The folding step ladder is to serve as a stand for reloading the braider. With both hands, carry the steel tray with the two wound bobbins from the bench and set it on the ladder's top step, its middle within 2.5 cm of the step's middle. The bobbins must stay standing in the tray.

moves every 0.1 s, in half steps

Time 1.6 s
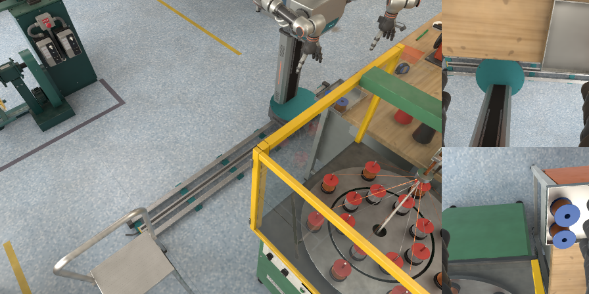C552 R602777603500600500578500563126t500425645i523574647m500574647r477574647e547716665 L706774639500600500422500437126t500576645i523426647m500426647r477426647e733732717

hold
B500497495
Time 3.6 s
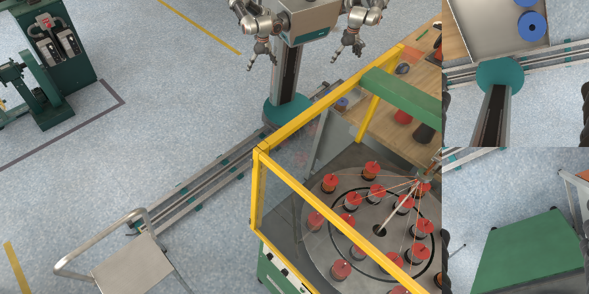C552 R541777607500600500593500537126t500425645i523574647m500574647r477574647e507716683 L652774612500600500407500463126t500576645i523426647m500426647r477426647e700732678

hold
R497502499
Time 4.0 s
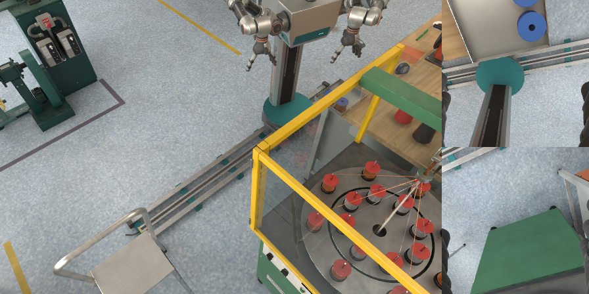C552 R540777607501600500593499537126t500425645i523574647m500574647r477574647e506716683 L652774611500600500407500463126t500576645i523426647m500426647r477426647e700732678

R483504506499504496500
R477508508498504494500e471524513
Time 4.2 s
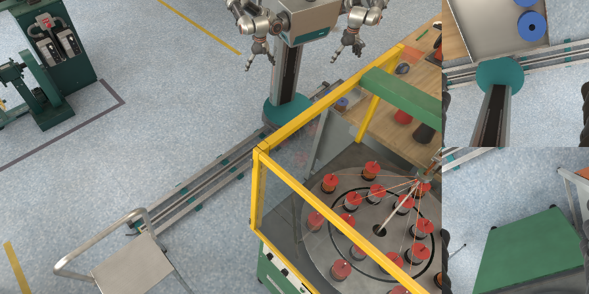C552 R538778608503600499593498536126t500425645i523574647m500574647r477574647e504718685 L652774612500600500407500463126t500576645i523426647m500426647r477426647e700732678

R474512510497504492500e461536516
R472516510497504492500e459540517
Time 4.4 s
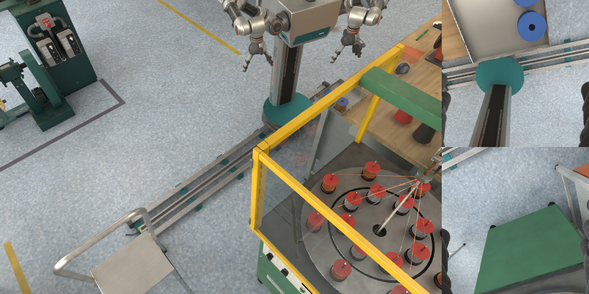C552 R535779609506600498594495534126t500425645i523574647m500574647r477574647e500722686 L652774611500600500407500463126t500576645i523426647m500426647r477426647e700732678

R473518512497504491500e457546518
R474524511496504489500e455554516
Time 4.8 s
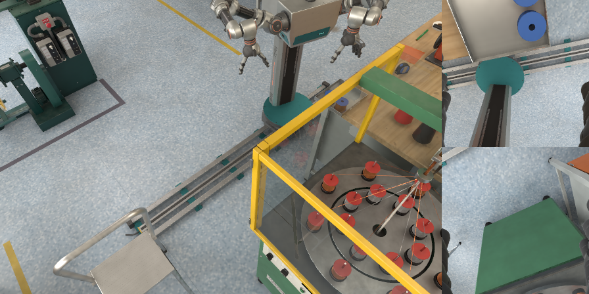C552 R531785611514599494594488533126t500425645i523574647m500574647r477574647e490733690 L652774612500600500407500463126t500576645i523426647m500426647r477426647e700732678

R493538505497498486500e456576503
R503540501495498487500e460584495
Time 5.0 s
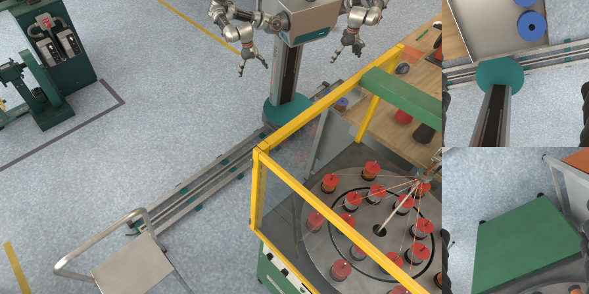C552 R530789612520598493593484534126t500425645i523574647m500574647r477574647e485742691 L652774611500600500407500463126t500576645i523426647m500426647r477426647e700732678

R516540496495496487500e465588487
R527540492495492487500e474590475
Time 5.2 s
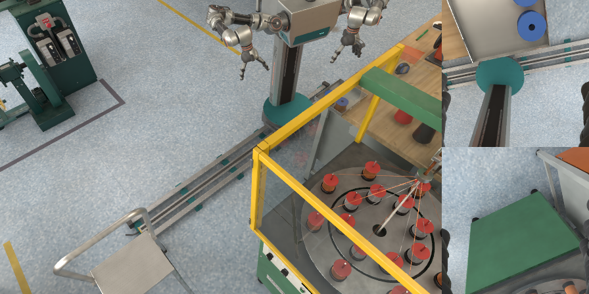C552 R533793611525596491591479536126t500425645i523574647m500574647r477574647e481751689 L652774612500600500407500463126t500576645i523426647m500426647r477426647e700732678

R540538487493488488500e483586466
R552534485493486488500e491586457
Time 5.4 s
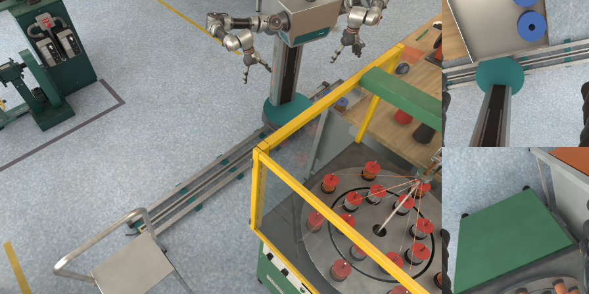C552 R538797610530595490588476541126t500425645i523574647m500574647r477574647e479761686 L652774611500600500407500463126t500576645i523426647m500426647r477426647e700732678

R563528486496484489500e500578447
R570522487497480491500e510566439
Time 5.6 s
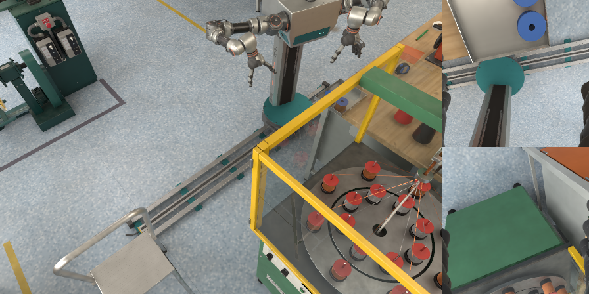C552 R545800608535593491584473547126t500425645i523574647m500574647r477574647e479770680 L652774611500600500407500463126t500576645i523426647m500426647r477426647e700732678

R576518492498478490500e515556437
R578512497501476491500e520544437
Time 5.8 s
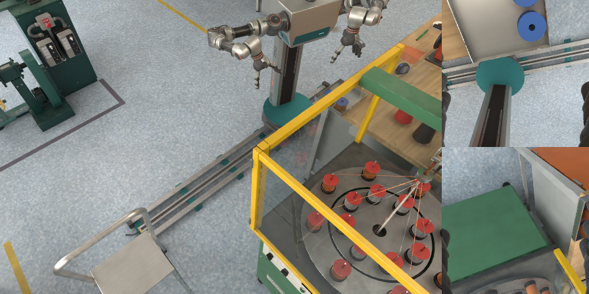C552 R551802607538592493580471552126t500425645i523574647m500574647r477574647e481776674 L652774611500600500407500463126t500576645i523426647m500426647r477426647e700732678

R577508502502474495500e527532435
R577504506502474499500e533520433 Le499500498
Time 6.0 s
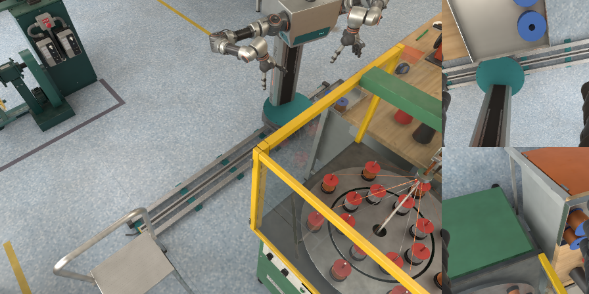C552 R562803608540591498573469561126t500425645i523574647m500574647r477574647e484780666 L652774611500600500407500463126t500576645i523426647m500426647r477426647e700732678

R576498509503472501500e536506436 Le499500498
R572494510501472504500e539492439
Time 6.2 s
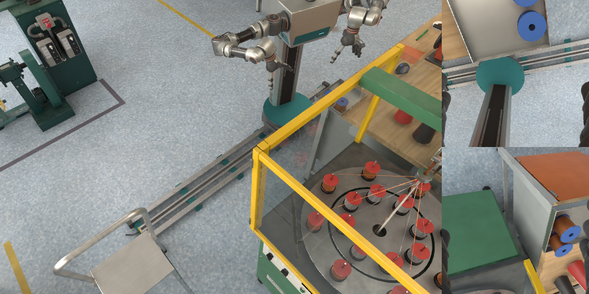C552 R570802609539592503566469568126t500425645i523574647m500574647r477574647e488781659 L652774611500600500407500463126t500576645i523426647m500426647r477426647e700732678

R566492512501472508500e541480443 Le502496499
R558492513500474511500e541470449
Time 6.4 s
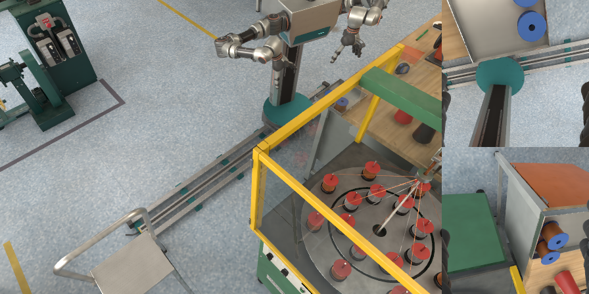C552 R577802610535593507560472575126t500425645i523574647m500574647r477574647e492778653 L652774611500600500407500463126t500576645i523426647m500426647r477426647e700732678

R552490513498476513500e542462453
R541488513497476516500e541454460
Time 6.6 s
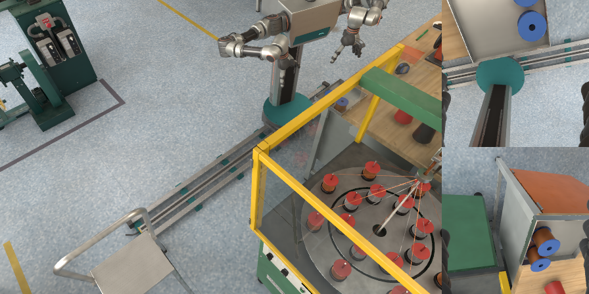C552 R582801612529595510554475580126t500425645i523574647m500574647r477574647e496775647 L652774611500600500407500463126t500576645i523426647m500426647r477426647e700732678

R532486512498478518500e536444470
R524486513498484518500e534444477
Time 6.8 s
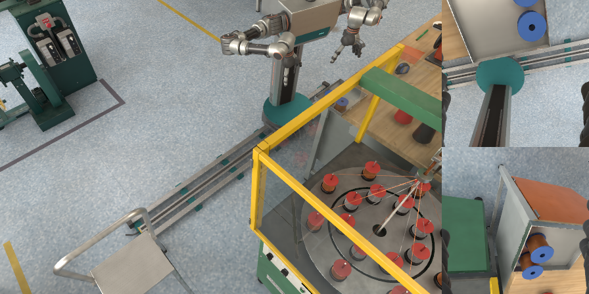C552 R585799613522597511549480585126t500425645i523574647m500574647r477574647e501769644 L652774611500600500407500463126t500576645i523426647m500426647r477426647e700732678

R517486511496486518500e531444485
R509484507495488521500e528442490
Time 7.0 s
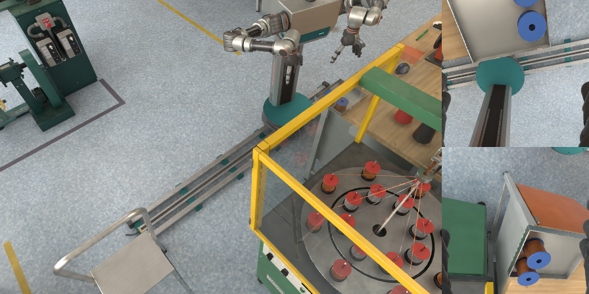C552 R586798614514599510546485587126t500425645i523574647m500574647r477574647e504762642 L652774611500600500407500463126t500576645i523426647m500426647r477426647e700732678

R502482506495490521500e525440497
R499484504496494518500e522448501
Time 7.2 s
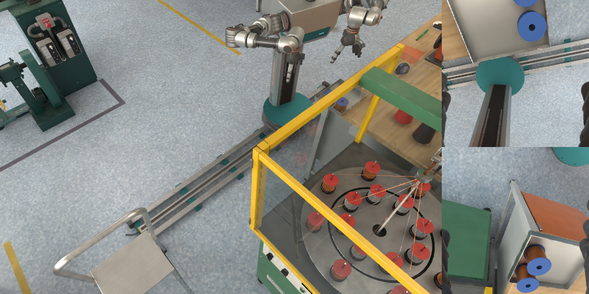C552 R586796615506599508544490589126t500425645i523574647m500574647r477574647e507756641 L652774611500600500407500463126t500576645i523426647m500426647r477426647e700732678

R495484504495496517500e518454504
R492484503495496515500e517456506
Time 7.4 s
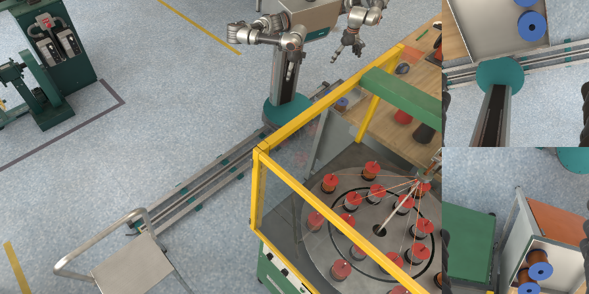C552 R585794615500600507544494590126t500425645i523574647m500574647r477574647e509751642 L652774611500600500407500463126t500576645i523426647m500426647r477426647e700732678

R492484501497498514500e514456510
R492486501496500512500e512462510
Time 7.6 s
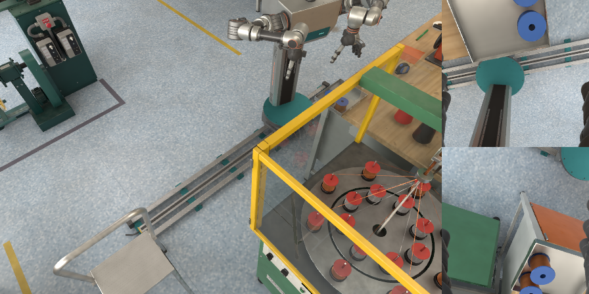C552 R584792615495600505544497590126t500425645i523574647m500574647r477574647e511746643 L652774611500600500407500463126t500576645i523426647m500426647r477426647e700732678

R492490501497500510500e508472510
R492492501498500507500e505482507
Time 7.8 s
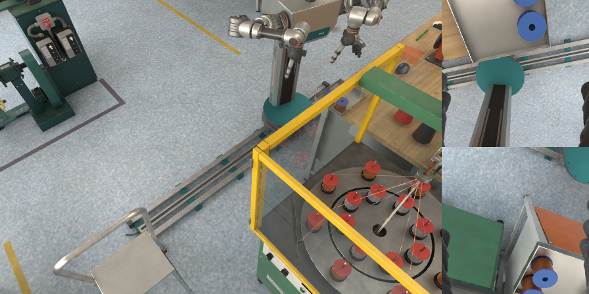C552 R583791615492600504543500590126t500425645i523574647m500574647r477574647e512743644 L652774612500600500407500463126t500576645i523426647m500426647r477426647e700732678

R494494500498500505500e504488505
Re503492503
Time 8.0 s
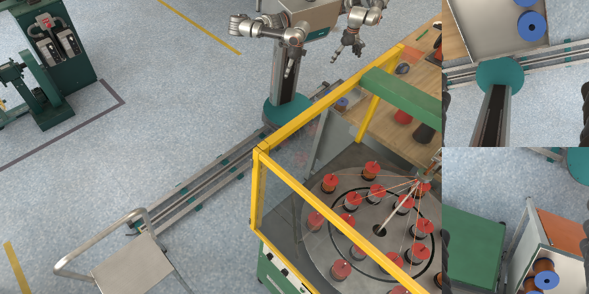C552 R583791615490599503543501590126t500425645i523574647m500574647r477574647e512742645 L652774611500600500407500463126t500576645i523426647m500426647r477426647e700732678

hold
hold
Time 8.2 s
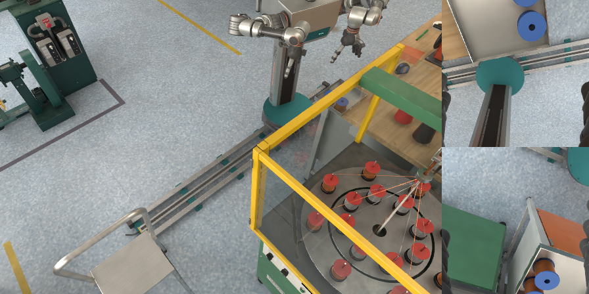C552 R583791615490599503543501590126t500425645i523574647m500574647r477574647e512741645 L652774611500600500407500463126t500576645i523426647m500426647r477426647e700732678

R509506501500494500500t500501500i500499500m500499500r500499500 L503508497500506500500t500499500i500501500m500501500r500501500
R520510503503490501500t500506500i500494500m500494500r500494500 L508516493497512499500t500493500i500507500m500507500r500507500
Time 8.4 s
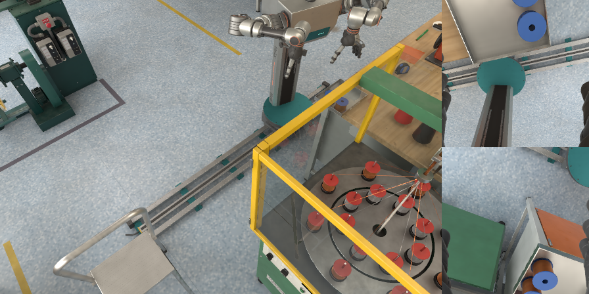C552 R584792615490599503541501591126t500425645i523573647m500573647r477573647e512741644 L652775611500600500406500465126t500575645i523427647m500427647r477427647e700733678

R530514506503486501500t500512500i500488500m500488500r500488500 L513524489496516499500t500488500i500512500m500512500r500512500
R536518506501482502500t500511500i500489500m500489500r500489500 L517528488496520499500t500489500i500511500m500511500r500511500
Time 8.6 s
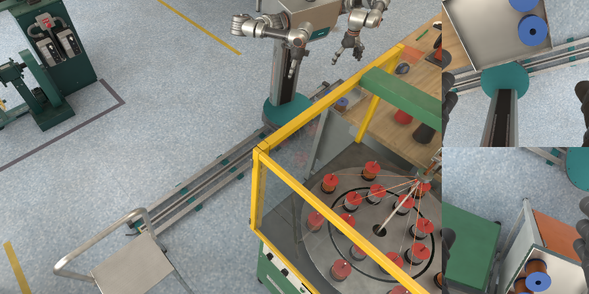C552 R587793616489599503536501593114t500433646i523565647m500565647r477565647e515740643 L654778610500600498404500472114t500567645i523436647m500435647r477435647e701734677

R541520506501480502500t500509499i500490499m500490499r500490499 L516528486496522499500t500491500i500511500m500511500r500511500
R541520508503480501500t500507499i500489499m500489499r500489499 L516530486496522499500t500493500i500511500m500511500r500511500
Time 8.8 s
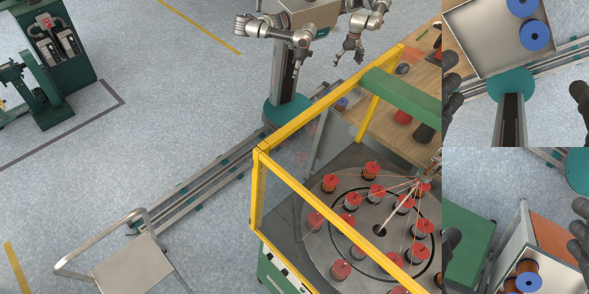C552 R592795617488599503528501596103t500438645i523559647m500559647r477559647e519739640 L655781608500600496402500480103t500562646i523441647m500441647r477441647e703735677

R539520509503478501500t500506500i500489500m500489500r500489500 L514532486496524499500t500494500i500511500m500511500r500511500
R541520508503478501500t500506500i500488500m500488500r500488500 L516532486495524498500t500494500i500511500m500511500r500511500
